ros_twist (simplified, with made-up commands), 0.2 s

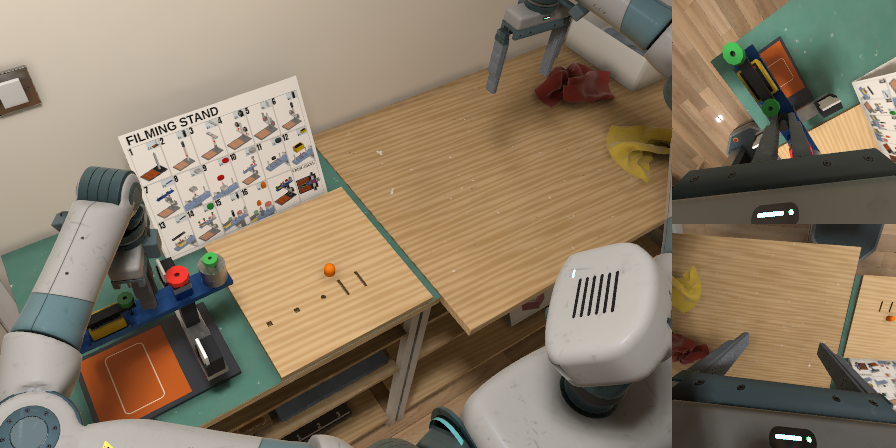R 682 -399 348, 0 0 -100, 0 100 0, 128. L 562 446 237, 0 0 -100, 95 -32 0, 17. Camera -92 431 1123, 57 -30 -76, -44 -90 2

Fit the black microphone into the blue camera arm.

right_twist: {linear: {x: 0.000, y: 0.000, z: 0.000}, angular: {x: 0.00, y: 0.00, z: 0.00}}
right_gripper: {position: 0.128}
left_twist: {linear: {x: -0.002, y: 0.000, z: -0.001}, angular: {x: 0.00, y: 0.00, z: 0.00}}
left_gripper: {position: 0.031}
